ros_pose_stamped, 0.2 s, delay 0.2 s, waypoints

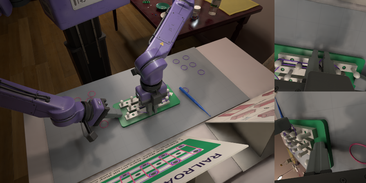R 444 -158 32, 20 76 -62, -15 -61 -78, 0. L 524 -59 54, 13 -4 -99, -25 -97 0, 11. Base. Camera 760 -313 612, -48 38 -79, 64 77 -1
right_pose: {position: {x: 0.4436, y: -0.1577, z: 0.0325}, orientation: {x: -0.894, y: 0.112, z: -0.057, w: 0.430}}
right_gripper: {position: 0.0000}
left_pose: {position: {x: 0.5244, y: -0.0594, z: 0.0544}, orientation: {x: 0.989, y: -0.127, z: 0.067, w: 0.010}}
left_gripper: {position: 0.0114}
base: {forward: 0.0000, left: 0.0000, turn_left: 0.000}

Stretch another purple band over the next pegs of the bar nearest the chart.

right_pose: {position: {x: 0.4436, y: -0.1577, z: 0.0226}, orientation: {x: -0.897, y: 0.113, z: -0.054, w: 0.423}}
right_gripper: {position: 0.0003}
left_pose: {position: {x: 0.5283, y: -0.0625, z: 0.0694}, orientation: {x: 0.990, y: -0.124, z: 0.067, w: 0.011}}
left_gripper: {position: 0.0096}
